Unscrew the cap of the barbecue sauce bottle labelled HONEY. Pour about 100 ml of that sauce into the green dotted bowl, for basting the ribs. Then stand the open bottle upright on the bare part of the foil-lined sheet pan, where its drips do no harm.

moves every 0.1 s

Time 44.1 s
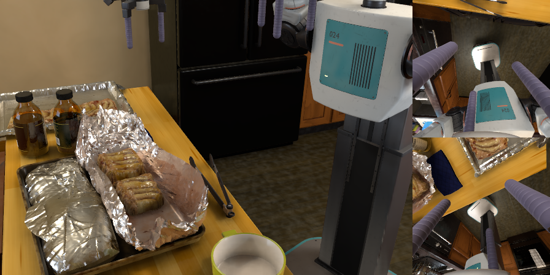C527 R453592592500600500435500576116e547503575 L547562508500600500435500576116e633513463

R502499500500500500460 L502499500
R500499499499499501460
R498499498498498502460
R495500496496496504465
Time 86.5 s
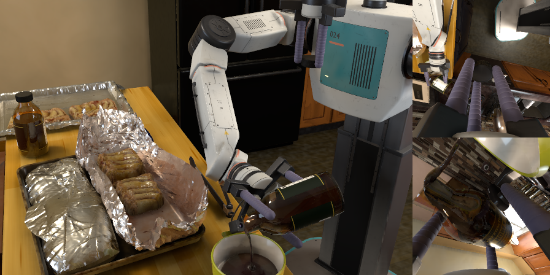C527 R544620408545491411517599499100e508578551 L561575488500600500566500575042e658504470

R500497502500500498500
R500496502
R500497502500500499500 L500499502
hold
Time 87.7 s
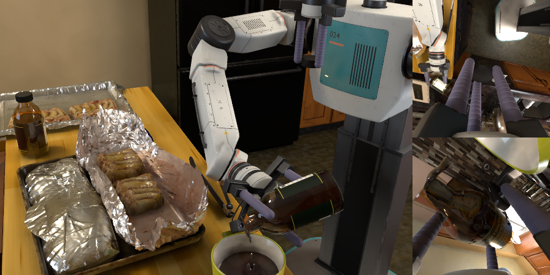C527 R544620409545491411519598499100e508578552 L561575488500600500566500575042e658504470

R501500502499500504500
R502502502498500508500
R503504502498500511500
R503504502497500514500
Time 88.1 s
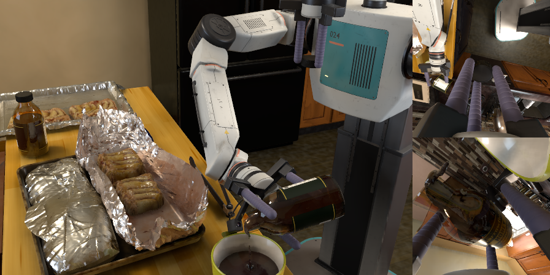C527 R544621409546494411507600497100e508577551 L561575488500600500566500575042e658504470

R503506503497500517500
R503506503497500518500
R503504503497500517500e504492496
R502503503497500517500e505489496
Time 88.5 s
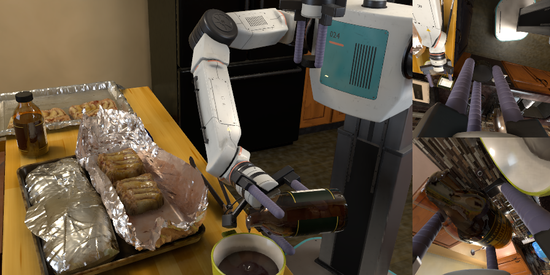C527 R546625409547502412481598492100e509573550 L561575488500600500566500575042e658504470

R501501502496500518500
R501499502496500518500
R501498503497500517500
R500495504497500517500
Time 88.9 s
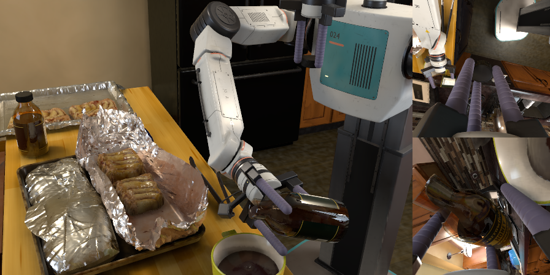C527 R546626409545510411455588487100e510568550 L561575488500600500566500575042e658504470

R500491505497500517500
R499487506497500517500
R499484507497500517500
R499483508496500517500e503478505
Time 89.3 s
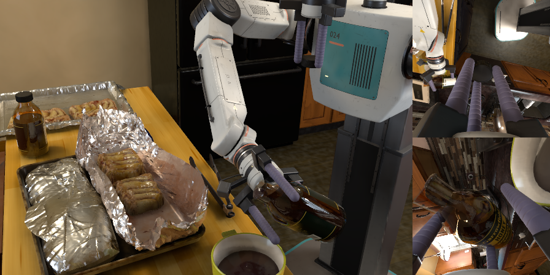C527 R545621411541517411433572483100e510560553 L561575488500600500566500575042e658504470

R499483508496500517500
R500484508497500515500
R500487507498500513500
R500490505498500509500
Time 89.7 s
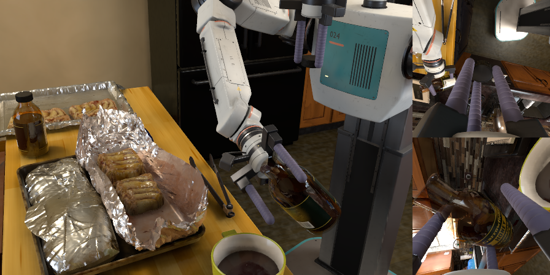C527 R545615414537522410418554480100e512551556 L561575488500600500566500575042e658504470

R500493503499500505500
hold
hold
R501498502499500500500
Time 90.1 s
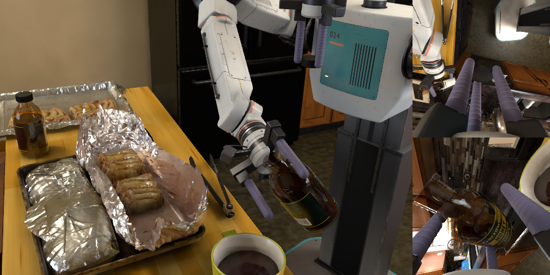C527 R544614414535523409416549480100e512549556 L561575488500600500566500575042e658504470

hold
hold
hold
hold
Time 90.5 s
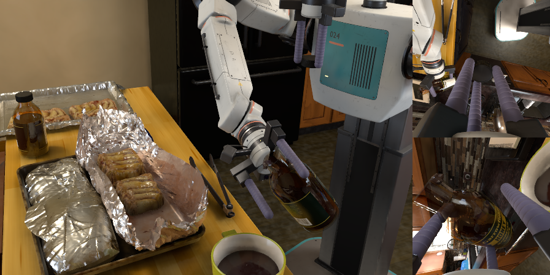C527 R544614414535523409415549479100e512549556 L561575488500600500566500575042e658504470

hold
hold
hold
hold
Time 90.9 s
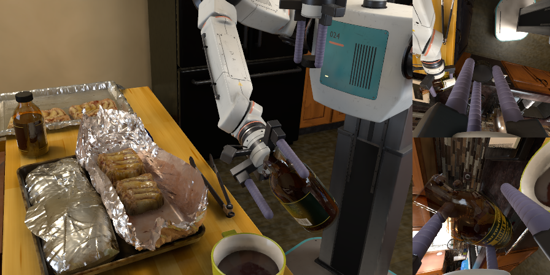C527 R544614414535523409415549479100e512549556 L561575488500600500566500575042e658504470

hold
hold
hold
hold
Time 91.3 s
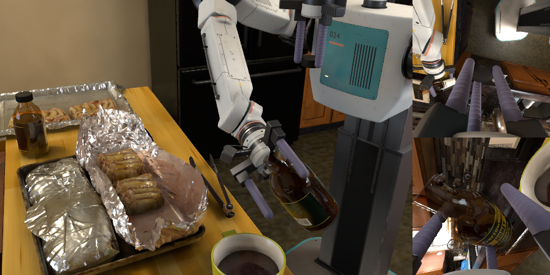C527 R544614414535523409415549479100e512549556 L561575488500600500566500575042e658504470

hold
hold
hold
hold
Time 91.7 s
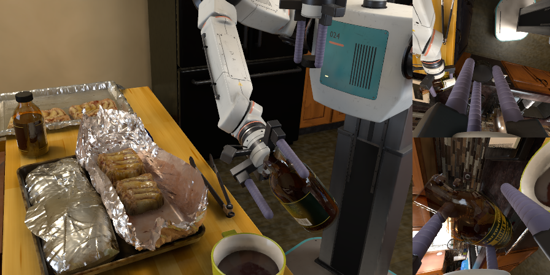C527 R544614414535523409415549479100e512549556 L561575488500600500566500575042e658504470

hold
hold
hold
hold
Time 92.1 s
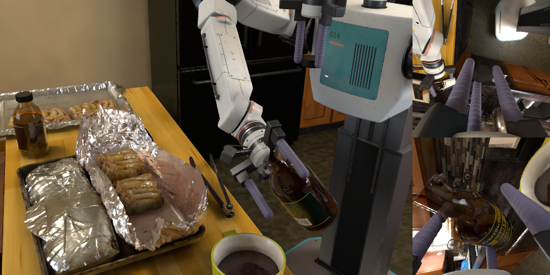C527 R544614414535523409415549479100e512549556 L561575488500600500566500575042e658504470

hold
hold
hold
hold
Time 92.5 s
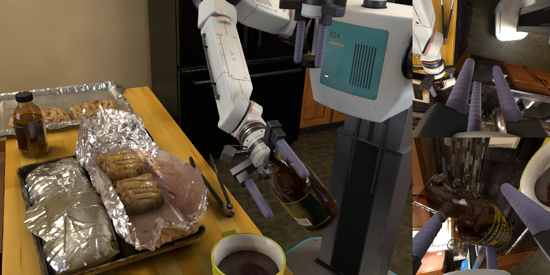C527 R544614414535523409415549479100e512549556 L561575488500600500566500575042e658504470

hold
hold
hold
hold
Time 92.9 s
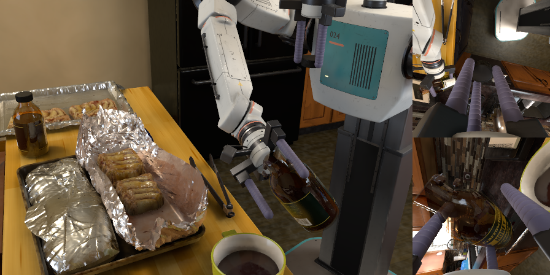C527 R544614414535523409415549479100e512549556 L561575488500600500566500575042e658504470

hold
hold
hold
hold
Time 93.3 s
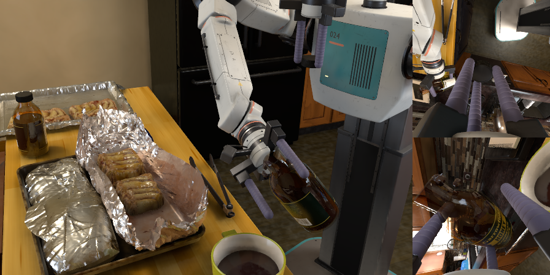C527 R544614414535523409415549479100e512549556 L561575488500600500566500575042e658504470

hold
hold
hold
hold
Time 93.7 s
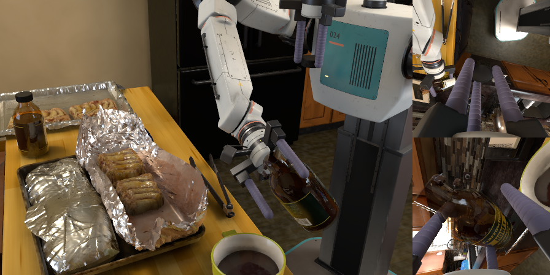C527 R544614414535523409415549479100e512549556 L561575488500600500566500575042e658504470

hold
hold
hold
hold
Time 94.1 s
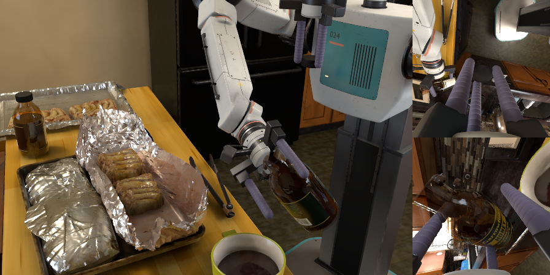C527 R544614414535523409415549479100e512549556 L561575488500600500566500575042e658504470

hold
hold
hold
hold
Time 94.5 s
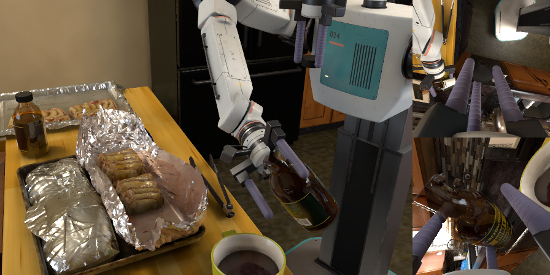C527 R544614414535523409415549479100e512549556 L561575488500600500566500575042e658504470

hold
hold
hold
hold
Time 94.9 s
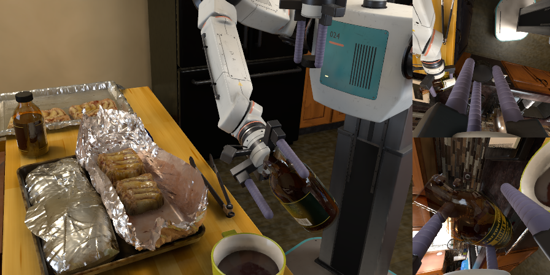C527 R544614414535523409415549479100e512549556 L561575488500600500566500575042e658504470

hold
hold
hold
hold
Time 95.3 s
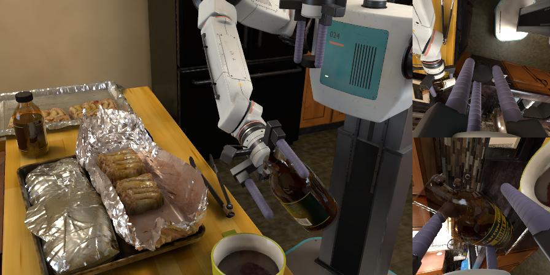C527 R544614414535523409415549479100e512549556 L561575488500600500566500575042e658504470

hold
hold
hold
hold
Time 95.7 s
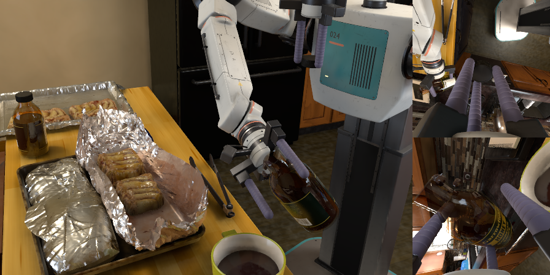C527 R544614414535523409415549479100e512549556 L561575488500600500566500575042e658504470

hold
hold
hold
hold
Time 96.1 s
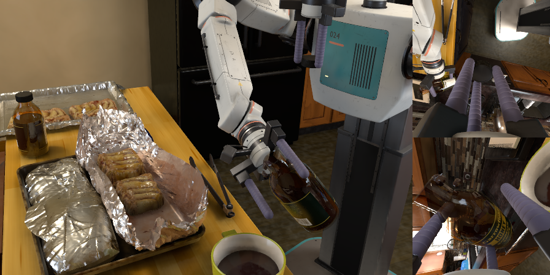C527 R544614414535523409415549479100e512549556 L561575488500600500566500575042e658504470

hold
R498496507500500501500
R496495514499499503500
R491492524498498506500
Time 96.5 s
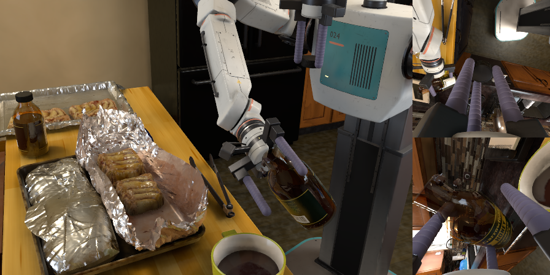C527 R543613416535523409414547479100e511547558 L561575487500600500566500575042e658504470

R486489533497498508500
R482486543497497511500
R479485550497496513500
R478484553496496514500e493475542
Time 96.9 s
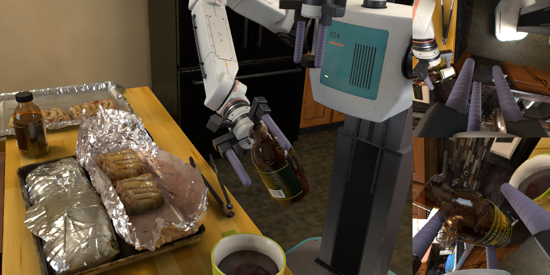C527 R535609433535525410409531473100e506538573 L561575488500600500566500575042e658504470

R477484554496496514500
R477484553496495514500
R477485553496495514500e500480545
R477486553496497514500e503481545
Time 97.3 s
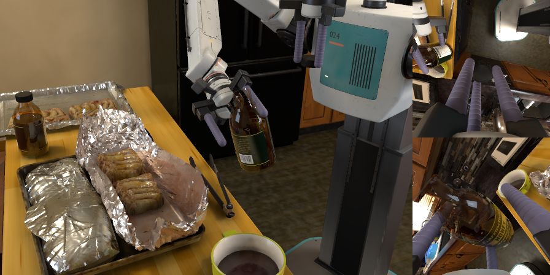C527 R525602456535527410406509466100e505528594 L561575488500600500566500575042e658505470

R477486553496498513500e505483546
R476487553497499511500
R475490553498500509500
R475492553499502507500e510493547
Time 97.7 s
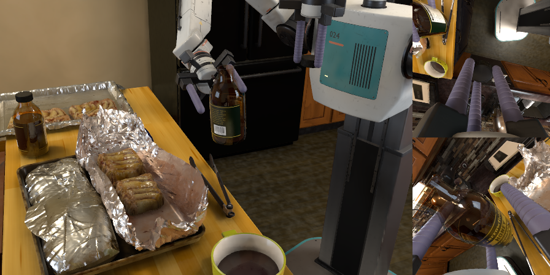C527 R514598479531528409407491465100e507522616 L561575488500600500566500575042e658504470

R474494553499504505500e512494546
R473496553499506503500e513497546
R473497553500508502500e515499545
R473498553500509501500e519499543
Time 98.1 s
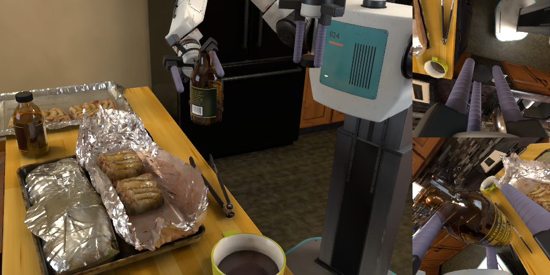C527 R501596503521529407405485474100e513520638 L560575488500600500566500575042e658504470

R474499550500508500500e519499536
R482500534500506500500e513499522
R491499517e508497507
R496500510501502499500e511483486
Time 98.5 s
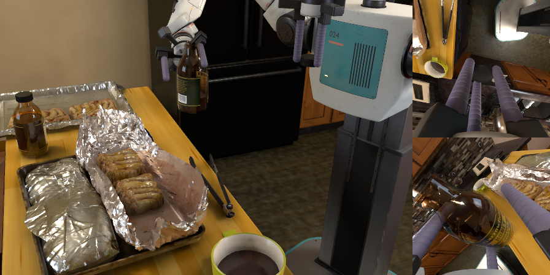C527 R493596518513528405403485482100e520520650 L560575488500600500566500575042e657505470

R496500509501502500500e517470469
R496498510500502501500e516474470
R496498511500502500500e511484480
R495498511500502500500e508489486
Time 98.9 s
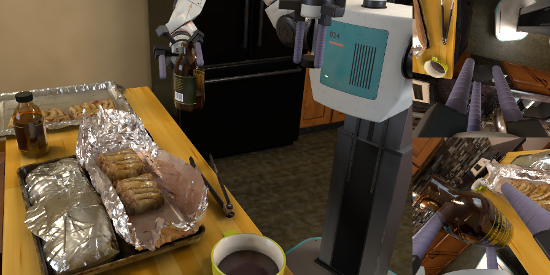C527 R491596522510529405402486485100e527509639 L561575488500600500566500575042e657505470

R495498511500502500500e507490486
R495498511500502500500e507491486
R495499511500502500500e507492487
R488499524500504500500e512489481 L499502501500501500500
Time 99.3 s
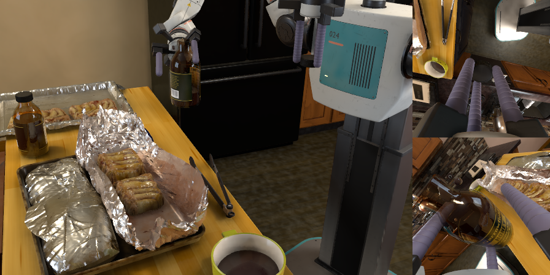C527 R488596527507529405402486488100e531505634 L560575488500600500566500575042e657505470

R479499542500507500500e515486477 L495504505500502500500e489505493
R473499551500509501500e512488474 L488509510500503500500e480508488
R471500552500509500500e504492470 L481515515500505500500e472507492
R468502550500509500500e495498467 L472521520500507500500e463504500
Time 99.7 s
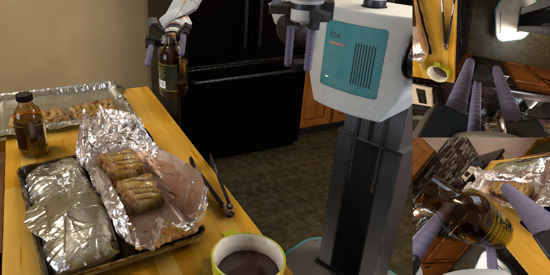C527 R476597547496529404401486500100e537499623 L555579492501600500570500571042e649507467

R465503548500509500500e487504466 L465525524501508501500
R463504546500509500500e481510477 L462528527501509501500
R462505545500509500500e478513498 L462529527500510501500
R460506544500509500500e476515513 L462528528500510501500
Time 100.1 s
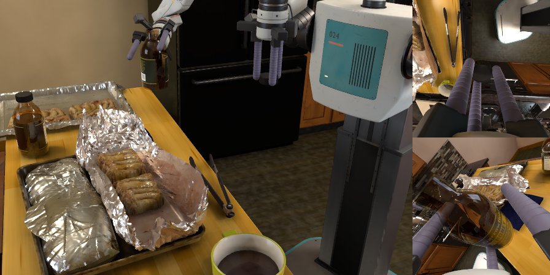C527 R460599567483530406402486513100e530502615 L538592503501600500579499561042e629509470

R458507542500509501500e475517518 L462528529500510502500
R457508540500509501500e475519518 L462528528500510502500
R457509538500509500500e476521517 L462529526501510501500
R456509537500509500500e477523517 L462529526501510501500
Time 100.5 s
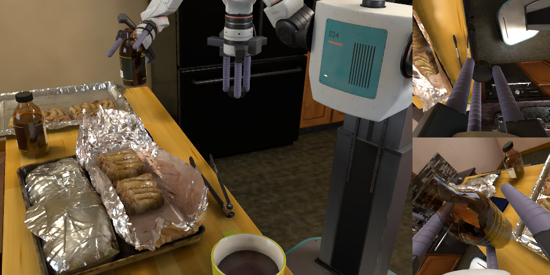C527 R440603586472529409404485525100e520510623 L520604515501600500587499549042e608516477

R456509538500509500500e477524518 L462528526500510501500
R456508539500509500500e478525518 L462527527500510502500
R456508540500509500500e478526517 L462528527500510502500
R456508539500509500500e479528517 L464529525500509501500
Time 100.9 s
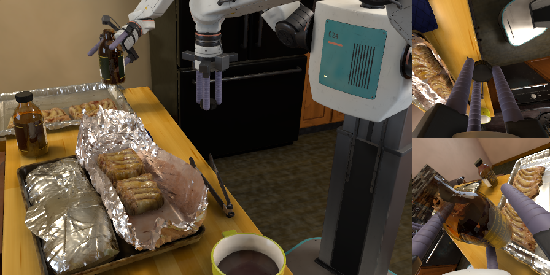C527 R420608603461529413408486537100e511520631 L503617527501600500594499535042e589527487

R456508538500509500500e480530517 L467530523500508501500
R457509538500509500500e480533516 L473531518500507502500
R457509538500510501500e483534521 L480531513500504502500
R462512534500509501500e484536521 L486531509500502501500
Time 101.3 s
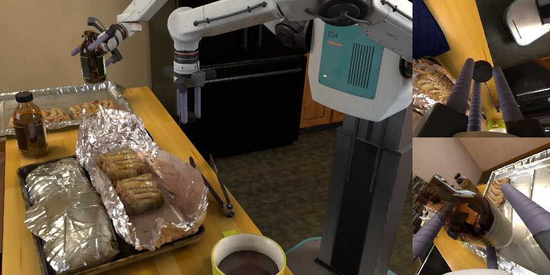C527 R400613619450529418413485548100e504533639 L490632536501600500597499526042e577540497

R469517529500507500500e484538516 L490532507
R480523518500505500500e486535510 L492532506e485534504
R492529507e488530507 L493531505
R500524501e491523504 L496524503
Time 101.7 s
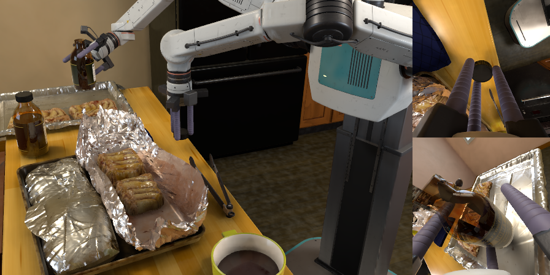C527 R390624628445529422417485553100e498546644 L485646539501600500597499525042e571553499

R502515500 L498514502e494519503
R503506500 L501505501
L502501500
hold
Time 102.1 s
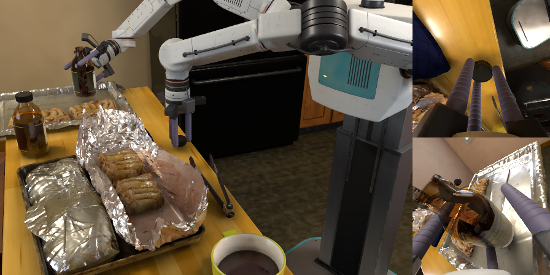C527 R390629628444529422417485554100e497550645 L484651540500600500597500525042e570557499

hold
hold
hold
R503497499 L503498499
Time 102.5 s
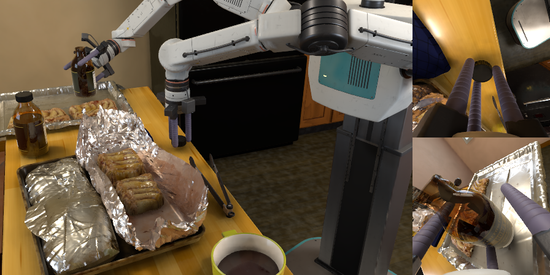C527 R390629628444529422417485554100e497550645 L484651540500600500597500525042e570557499

R504497497 L504498498
hold
R503497498
L502499499
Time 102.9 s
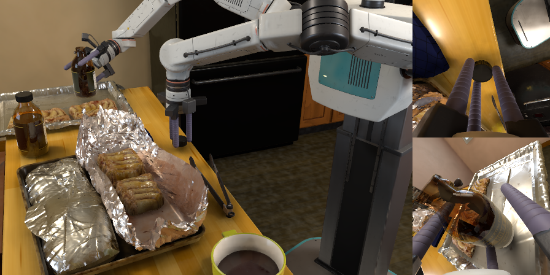C527 R390629627444529422417485554100e497549644 L485651539500600500597500525042e570556499

hold
hold
hold
hold
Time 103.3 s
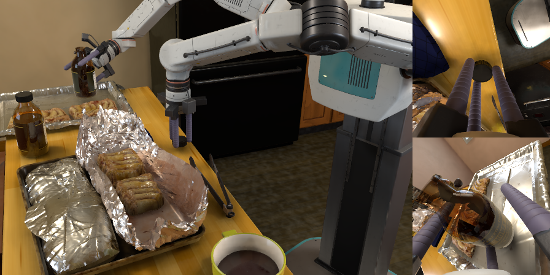C527 R390629627444529422417485554100e497549644 L485651539500600500597500525042e570556498

hold
R502500500 L502501500
R502502500 L502503500
R502504500 L502505500
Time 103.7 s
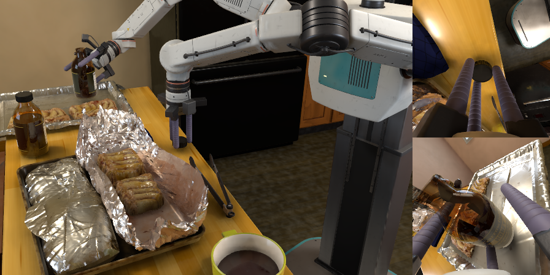C527 R390630627445529422417485554100e497550645 L485652539500600500597500525042e570557498

R502505500 L501506500
R502504501 L501505499
R502502500 L502504499
hold
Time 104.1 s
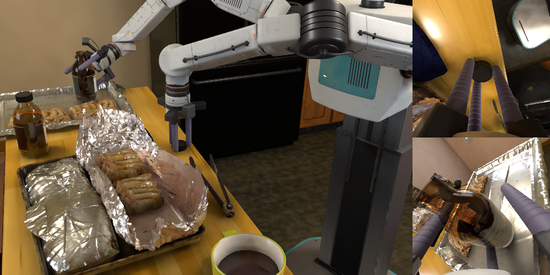C527 R390633628444529422417485554100e496552645 L484654539500600500597500525042e569558498

R503499500
hold
hold
hold
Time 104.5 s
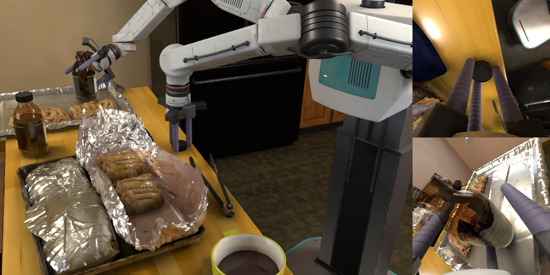C527 R390633628444529422417485554100e496552645 L485654539500600500597500525042e569559499

R502498500
hold
hold
hold
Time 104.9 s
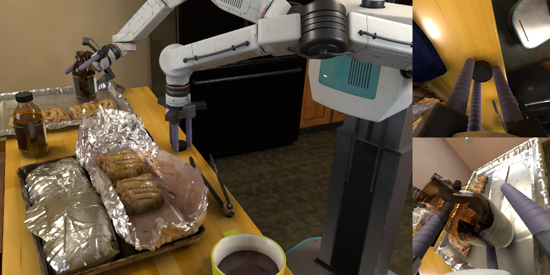C527 R390633628444529422417485554100e496552645 L485654539500600500597500525042e569559499

R502498499500500500516 L502501500500500500518
hold
hold
hold
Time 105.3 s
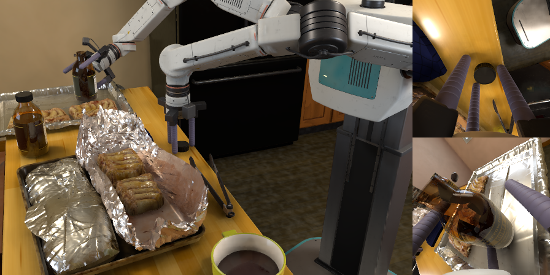C527 R390633628444529422417485554116e496552645 L485655539500600499597500525060e569559499

L502499500
R502498500
L502498500
R504498503 L502495500
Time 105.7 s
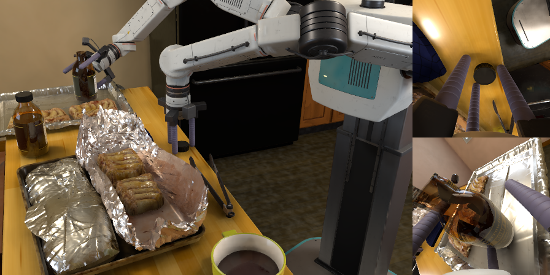C527 R390633628444529422417485554116e496552645 L485655539500600500597500525060e569559499

R506497506 L502491500
R511496512 L502484500
R516494518 L502477500
R518492521 L503472500
